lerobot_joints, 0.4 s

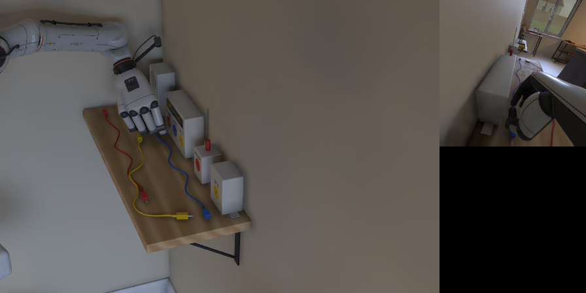R joints -9 27 82 -75 103 112, 682 -88 19, 30 -21 -93, -48 -87 4, 0, tips 24 54 154, 27 79 156, 8 62 105, -14 57 94, -30 55 85. Torso joints 308. Base. Camera -364 -1525 1050, 56 64 -52, 76 -65 1
{"j1.pos": -8.7, "j2.pos": 27.1, "j3.pos": 81.7, "j4.pos": -74.6, "j5.pos": 102.6, "j6.pos": 111.7, "grip.pos": 0, "thumb_x.pos": 24.2, "thumb_y.pos": 53.5, "thumb_z.pos": 154.3, "index_x.pos": 26.9, "index_y.pos": 79.4, "index_z.pos": 156.3, "middle_x.pos": 7.9, "middle_y.pos": 61.7, "middle_z.pos": 105.3, "ring_x.pos": -14.4, "ring_y.pos": 57.0, "ring_z.pos": 93.8, "little_x.pos": -30.3, "little_y.pos": 55.3, "little_z.pos": 84.8, "t1.pos": 308.1, "forward.pos": 0.0, "left.pos": 0.0, "turn_left.pos": 0.0}

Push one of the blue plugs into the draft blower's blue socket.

{"j1.pos": -8.9, "j2.pos": 28.9, "j3.pos": 81.5, "j4.pos": -74.1, "j5.pos": 101.6, "j6.pos": 114.5, "grip.pos": 0, "thumb_x.pos": 24.1, "thumb_y.pos": 53.4, "thumb_z.pos": 154.3, "index_x.pos": 25.9, "index_y.pos": 79.9, "index_z.pos": 156.4, "middle_x.pos": 8.6, "middle_y.pos": 61.8, "middle_z.pos": 105.5, "ring_x.pos": -14.8, "ring_y.pos": 57.2, "ring_z.pos": 93.5, "little_x.pos": -29.4, "little_y.pos": 55.4, "little_z.pos": 84.7, "t1.pos": 308.1, "forward.pos": -0.2, "left.pos": 0.0, "turn_left.pos": 0.0}
